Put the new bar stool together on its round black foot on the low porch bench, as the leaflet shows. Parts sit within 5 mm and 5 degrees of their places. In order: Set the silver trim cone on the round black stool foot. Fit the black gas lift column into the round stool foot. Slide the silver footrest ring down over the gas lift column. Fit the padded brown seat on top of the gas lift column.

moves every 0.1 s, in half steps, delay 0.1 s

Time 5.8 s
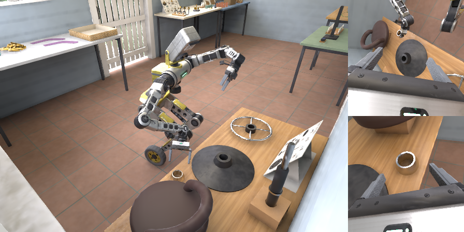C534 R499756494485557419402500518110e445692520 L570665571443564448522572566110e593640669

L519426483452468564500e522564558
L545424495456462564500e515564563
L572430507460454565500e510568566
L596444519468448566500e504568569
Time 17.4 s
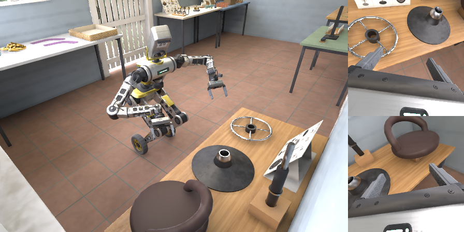C534 R477715508522534409403500476109e393698556 L579710616524567430405500468110e569677726

B517499465
R498502500 L500500498 B521499456
B525499449
L500500498 B528499442
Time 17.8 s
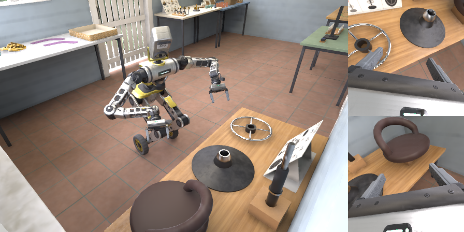C534 R469715502515534407401500485109e387698557 L579710600518567428403500476110e579677708

B531498435
R498500500 L498500498 B534497430
B536497426
B538497423
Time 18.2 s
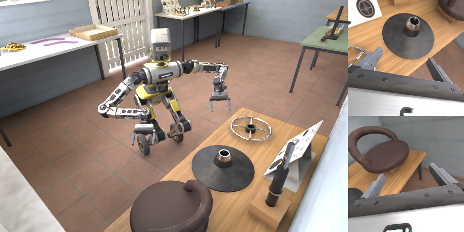C534 R446715492497534406400500503109e376698561 L573710568504567426400500494110e594677672

B539497422
B539497422
B538498422
B536498424
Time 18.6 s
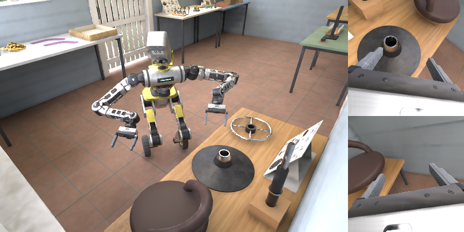C534 R412715485472534410404500530109e364698569 L555710524484567427402500521110e603678624

B535498428
B533497433
B531498438
B527499445
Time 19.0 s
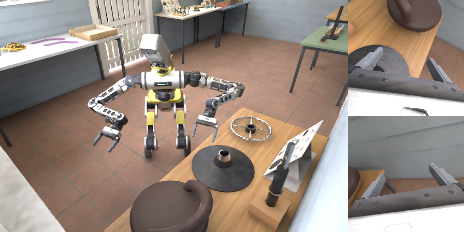C534 R383715486453534419414500550109e355698579 L531710492468567433409500542110e600678580

B523499452
L502498502 B519499461
R500500498 B515499470
R502498498 L502500500 B510500480
